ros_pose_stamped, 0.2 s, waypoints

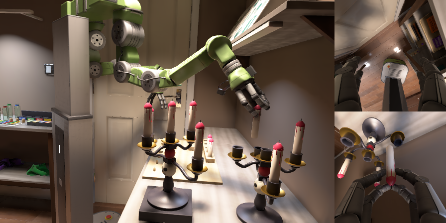R 222 -795 1111, 18 -61 -77, 96 28 0, 15, tips 19 -14 147, 18 17 147, -18 6 143, -18 -6 143. L 546 180 966, 0 0 -100, 17 -99 0, 126, tips 18 74 147, 18 -74 147, -18 -74 147, -18 74 147. Base. Camera -474 -1161 1217, 63 75 -17, 77 -64 4
right_pose: {position: {x: 0.2220, y: -0.7950, z: 1.1105}, orientation: {x: 0.566, y: 0.752, z: -0.203, w: 0.272}}
right_gripper: {position: 0.0152}
right_thumb: {thumb_x: 0.0187, thumb_y: -0.0140, thumb_z: 0.1465}
right_index: {index_x: 0.0184, index_y: 0.0172, index_z: 0.1468}
right_middle: {middle_x: -0.0184, middle_y: 0.0060, middle_z: 0.1431}
right_ring: {ring_x: -0.0184, ring_y: -0.0059, ring_z: 0.1430}
left_pose: {position: {x: 0.5462, y: 0.1796, z: 0.9658}, orientation: {x: -0.996, y: -0.086, z: 0.000, w: 0.001}}
left_gripper: {position: 0.1261}
left_thumb: {thumb_x: 0.0184, thumb_y: 0.0740, thumb_z: 0.1466}
left_index: {index_x: 0.0184, index_y: -0.0741, index_z: 0.1465}
left_middle: {middle_x: -0.0184, middle_y: -0.0741, middle_z: 0.1465}
left_ring: {ring_x: -0.0184, ring_y: 0.0741, ring_z: 0.1465}
base: {forward: 0.0000, left: 0.0000, turn_left: 0.000}

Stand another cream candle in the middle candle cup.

right_pose: {position: {x: 0.1613, y: -0.8635, z: 1.1228}, orientation: {x: 0.584, y: 0.737, z: -0.210, w: 0.268}}
right_gripper: {position: 0.0012}
right_thumb: {thumb_x: 0.0187, thumb_y: -0.0022, thumb_z: 0.1417}
right_index: {index_x: 0.0184, index_y: -0.0020, index_z: 0.1390}
right_middle: {middle_x: -0.0184, middle_y: -0.0006, middle_z: 0.1400}
right_ring: {ring_x: -0.0184, ring_y: 0.0005, ring_z: 0.1400}
left_pose: {position: {x: 0.5469, y: 0.1803, z: 0.9654}, orientation: {x: -0.996, y: -0.086, z: 0.002, w: -0.001}}
